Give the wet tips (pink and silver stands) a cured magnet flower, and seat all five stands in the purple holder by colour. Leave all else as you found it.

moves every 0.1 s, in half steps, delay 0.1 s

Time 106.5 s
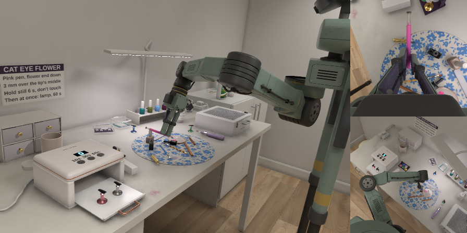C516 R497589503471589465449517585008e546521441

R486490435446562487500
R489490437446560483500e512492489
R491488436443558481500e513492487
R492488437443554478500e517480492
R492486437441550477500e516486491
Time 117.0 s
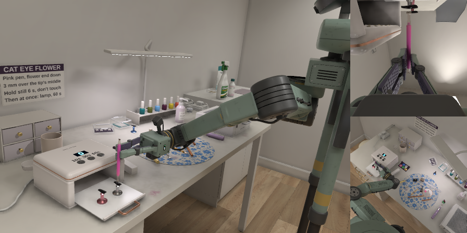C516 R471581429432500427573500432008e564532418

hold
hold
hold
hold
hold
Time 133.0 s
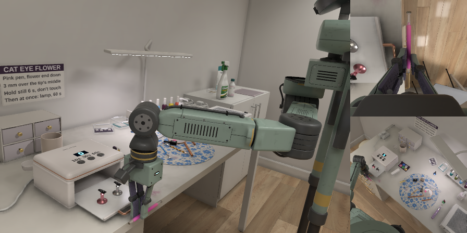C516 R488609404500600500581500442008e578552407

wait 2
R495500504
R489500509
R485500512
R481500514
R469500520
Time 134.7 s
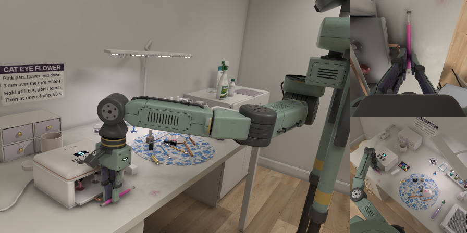C516 R466609419501600500581499442008e556551421

R495500504
R496500502
R496500502
hold
R498500503
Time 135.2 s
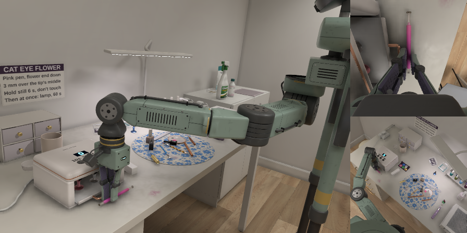C516 R465609420500600500581500442008e555551422

hold
R500498500
R502488497
R506472495
R505452496502500504500
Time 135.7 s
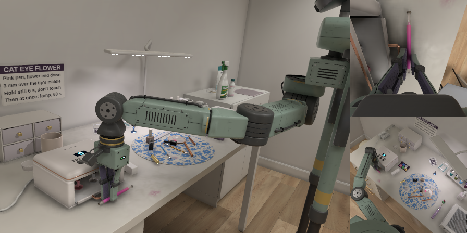C516 R465608420500600500581500442008e555551422

R502432501504500508500e514466490
R498416511510500514500
R492406519515500520500
R482412526519500525500
R472426537520500528500
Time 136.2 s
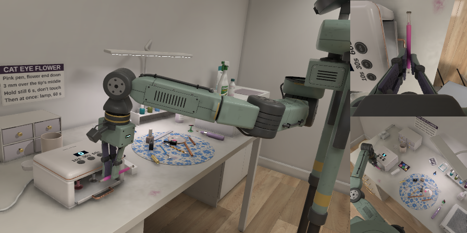C516 R465589421491599506581511442008e560544419

R463446547521500529500e515500488
R460462552520500528500
R460480555520500528500
R462496556519500525500
R473518540515500517500
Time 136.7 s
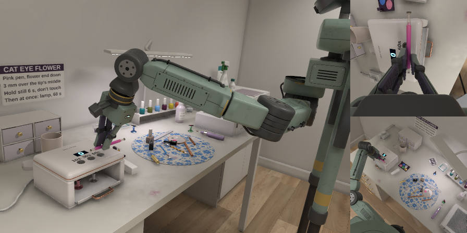C516 R456576434466591523574541447008e563545416

R484532523509500511500
R493534510e511526491
R499530502e509510494
R500524500e505510496
R500522500
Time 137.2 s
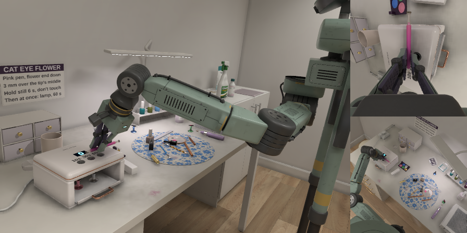C516 R452582440458586530570551450008e565553415

R500512500
hold
hold
R500496500
R499480502
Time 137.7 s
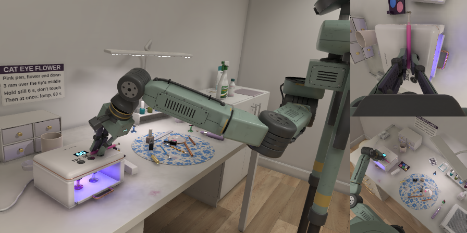C516 R452584439458585530570552450008e565554414

R497462508500498500500
R496456519498492499500
R493472539498474496500
R493490560497454493500e493462507
R500502578496434492500
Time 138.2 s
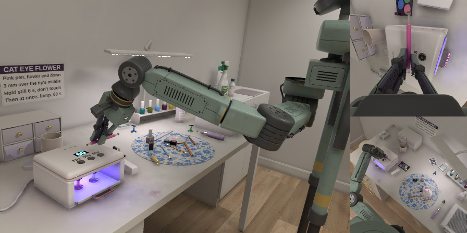C516 R451576444457586526575550456008e563549416

R514508587495422489500
R529514582499416487500
R541512571501414488500e465452537
R547512566503412488500e461454543
R548512561505414489500e459466547
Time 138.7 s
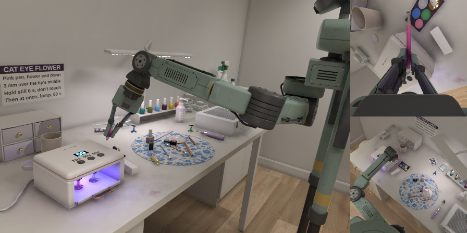C516 R456579464459591494590542514008e558538422

R545514562508414488500e451482554
R542516563508412488500e448492559
R540516561510412490500e452498557
R538516562510414492500e457504553
R537516564513412495500e466498547
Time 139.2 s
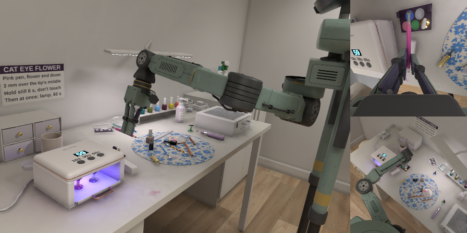C516 R468582480481595475557531576008e546533435

R537516564512414496500e476484542
R537516564513412499500e482488534
R539516563514412500500e485502522
R540516561513414502500e490512510
R544516566512414503500e495512504
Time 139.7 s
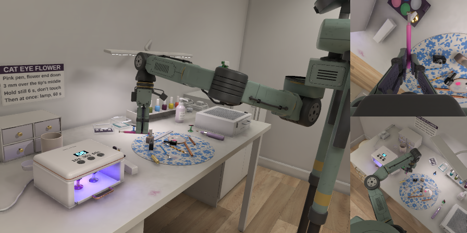C516 R478587497502598480486520597008e540531445

R548518569511414505500e498510499
R548518569512414508500e502506494
R545520572510414510500e500502500
R538520579508414510500
R520522584505420511500
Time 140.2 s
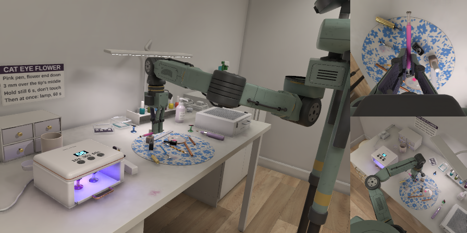C516 R490591515506600495421508560008e539533445

R504526580505428511500
R494532562504448508500
R494536542502468504500e485508526
R494548520501484503500e489514517
R498556506e494524501
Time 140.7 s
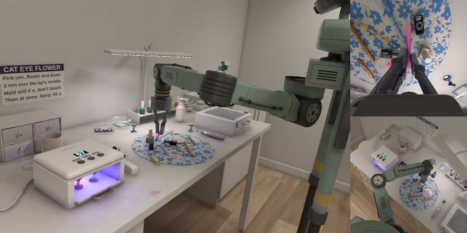C516 R492599533501600500400501510008e534535453

R500546500e497524498
R500528500e498512499
R498514499
R500508500
hold
